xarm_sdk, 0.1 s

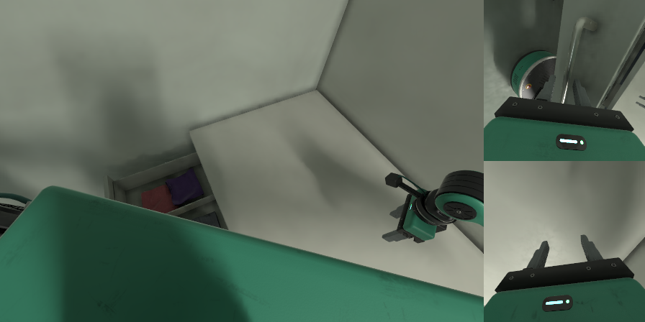R 358 -340 936, 1 0 -100, 93 -37 1, 66. L 85 492 705, 43 -56 -71, 44 -55 71, 36. Base. Head 14 57. Camera 120 18 1480, 52 13 -84, 24 -97 0
right.set_servo_cartesian([358.0, -340.2, 935.9, 179.6, -0.1, 68.0])
right.set_gripper_position(508)
left.set_servo_cartesian([84.9, 491.7, 705.4, 134.9, 0.4, 38.1])
left.set_gripper_position(280)
base.move(0.0, 0.0, 0.0)
head.move(14.2, 57.2)

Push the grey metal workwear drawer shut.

right.set_servo_cartesian([358.1, -340.1, 935.9, 179.6, -0.2, 68.0])
left.set_servo_cartesian([85.6, 492.0, 705.7, 134.9, 0.4, 38.1])
left.set_gripper_position(2)
